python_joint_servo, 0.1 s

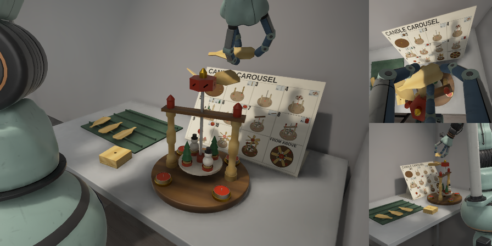R joints 40 -1 120 46 42 62, 407 -205 335, 53 9 -84, -56 -71 -43, 48, tips 0 -33 146, 27 15 146, -28 16 146. Torso joints 279. Base. Camera -150 -400 399, 77 50 -40, 55 -84 1
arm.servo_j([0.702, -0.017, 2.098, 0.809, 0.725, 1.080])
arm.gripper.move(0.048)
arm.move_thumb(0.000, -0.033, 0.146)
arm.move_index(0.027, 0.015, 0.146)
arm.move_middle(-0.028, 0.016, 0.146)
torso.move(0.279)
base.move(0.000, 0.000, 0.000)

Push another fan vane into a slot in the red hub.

arm.servo_j([0.846, 0.014, 2.101, 0.905, 0.789, 0.949])
arm.gripper.move(0.033)
arm.move_thumb(0.000, -0.029, 0.146)
arm.move_index(0.024, 0.014, 0.146)
arm.move_middle(-0.024, 0.012, 0.145)
